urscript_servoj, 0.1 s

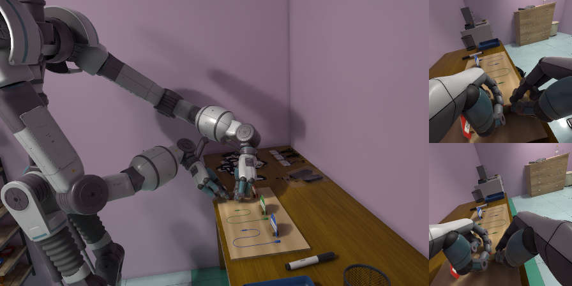R joints 24 -1 -57 84 -43 -109 158, 562 63 29, 72 -9 -69, -12 -99 0, 0, tips 21 48 153, 26 65 155, 9 54 85. L joints 52 32 -65 74 94 -61 -45, 609 62 10, -31 -8 -95, -27 96 0, 0, tips 23 -49 133, 31 -64 136, 9 -56 77. Torso joints 564. Base. Camera 622 -949 535, -8 96 -28, 99 6 -8
servoj([0.4163, -0.0227, -1.0025, 1.4705, -0.7554, -1.9047, 2.7617]) # right
rq_move(255) # right
set_thumb([0.021, 0.048, 0.153]) # right
set_index([0.026, 0.065, 0.155]) # right
set_middle([0.009, 0.054, 0.085]) # right
servoj([0.9019, 0.5557, -1.1338, 1.2970, 1.6389, -1.0646, -0.7829]) # left
rq_move(255) # left
set_thumb([0.023, -0.049, 0.133]) # left
set_index([0.031, -0.064, 0.136]) # left
set_middle([0.009, -0.056, 0.077]) # left
set_torso([0.564])
set_base([0.000, 0.000, 0.0000])

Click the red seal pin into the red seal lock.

servoj([0.4140, -0.0211, -1.0076, 1.4664, -0.7664, -1.8964, 2.7794]) # right
set_thumb([0.022, 0.051, 0.152]) # right
set_index([0.026, 0.062, 0.154]) # right
set_middle([0.009, 0.054, 0.084]) # right
servoj([0.8929, 0.5710, -1.1326, 1.3279, 1.6158, -1.0337, -0.7845]) # left
set_thumb([0.026, -0.059, 0.127]) # left
set_index([0.030, -0.053, 0.129]) # left
set_base([0.000, 0.000, 0.0001])
